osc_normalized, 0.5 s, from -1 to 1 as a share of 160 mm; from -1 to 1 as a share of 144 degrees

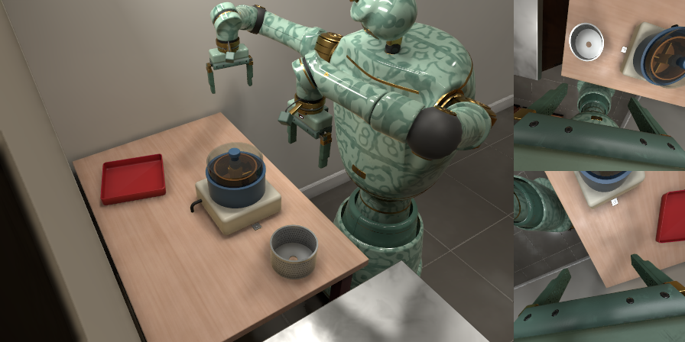R 381 -371 1044, -1 0 -100, 97 -23 0, 110. L 409 45 1060, 0 0 -100, 0 -100 0, 110. Base. Camera 947 681 1695, -40 -65 -65, -84 55 -3

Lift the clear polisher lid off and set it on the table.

[0.000, 0.000, 0.000, 0.000, 0.000, 0.000, -1.00, 0.000, 0.000, 0.000, 0.000, 0.000, 0.000, -1.00, 0.255, -0.094, -0.009]
